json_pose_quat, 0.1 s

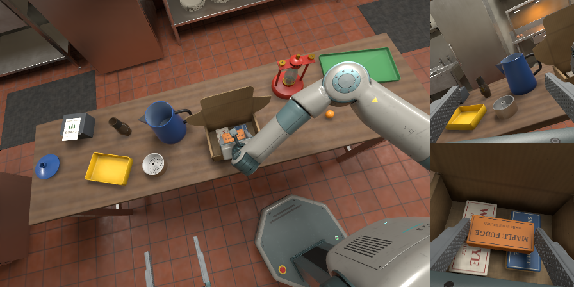R 620 137 70, 62 -17 -77, -25 -97 1, 98. L 339 492 268, 98 -18 -7, -20 -94 -26, 128. Base. Camera 335 275 911, 33 -6 -94, -46 -88 -11
{"right": {"position": [0.620, 0.137, 0.070], "rotation": [0.046, 0.932, -0.118, 0.339], "gripper": 0.098}, "left": {"position": [0.339, 0.492, 0.268], "rotation": [0.028, -0.713, 0.164, -0.681], "gripper": 0.128}, "base": [0.000, 0.000, 0.000]}

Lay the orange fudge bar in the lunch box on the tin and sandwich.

{"right": {"position": [0.621, 0.137, 0.064], "rotation": [0.045, 0.932, -0.118, 0.339], "gripper": 0.095}}
